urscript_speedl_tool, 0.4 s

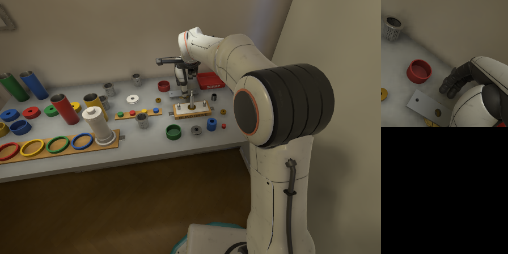R -36 511 704, 0 100 0, -18 0 98, 74, tips 21 19 177, 34 114 178, 9 114 178, -14 57 88, -30 55 80. Base. Camera 556, 0 74 67, 100 0 0

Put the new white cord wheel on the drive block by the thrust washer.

speedl(in_tool([0.182, 0.006, -0.067, 0.00, 0.00, 0.00]), a=5)
rq_move(116)
set_thumb([0.000, 0.000, 0.000])
set_index([0.000, 0.000, 0.000])
set_middle([0.000, 0.000, 0.000])
set_ring([0.000, -0.001, 0.009])
set_little([-0.002, 0.000, 0.004])
set_base([0.000, 0.000, 0.000])
